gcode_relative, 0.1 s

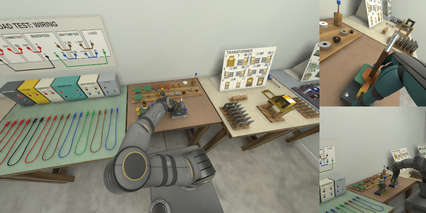R 406 -38 58, 39 -1 -92, -2 -100 0, 58, tips 13 -9 104, 13 87 104, 6 37 62. Base. Head -10 52. Camera 13 146 613, 61 -11 -79, -17 -99 0

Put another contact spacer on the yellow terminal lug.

G91 G1 X-1.9 Y0.4 Z5.0 A0.0 B0.0 C0.0 S57.5
